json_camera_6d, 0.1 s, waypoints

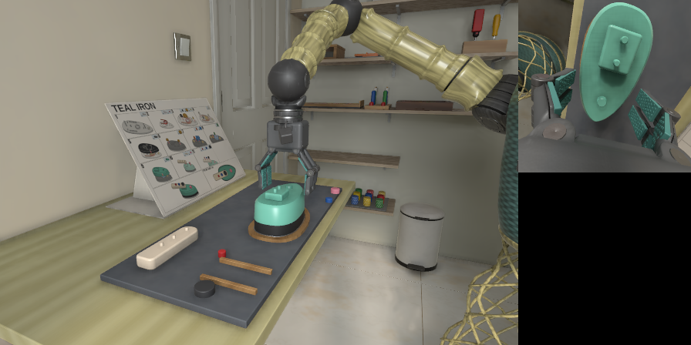R 63 31 738, 1 97 25, -90 -10 41, 95. Camera 306, 0 -97 -25
{"arm": {"position": [0.063, 0.031, 0.738], "rotation": [-0.427, 0.227, -0.876, -0.904, -0.101, 0.414], "gripper": 0.095}}

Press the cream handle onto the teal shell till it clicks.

{"arm": {"position": [0.053, -0.008, 0.721], "rotation": [-0.426, 0.235, -0.874, -0.905, -0.100, 0.414], "gripper": 0.095}}
